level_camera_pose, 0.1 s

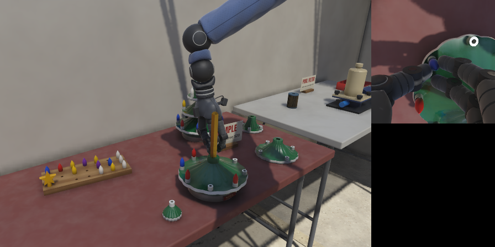R 91 430 868, 15 99 -5, 49 -12 -87, 2, tips 0 -13 176, 15 15 178, -15 7 176. Base. Camera 1268, 0 37 93, 100 0 0
R523608467515599495549488413002t500500500i500500500m500500500 B500500500

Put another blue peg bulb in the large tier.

R523608467515599495549488414000t500505498i500493498
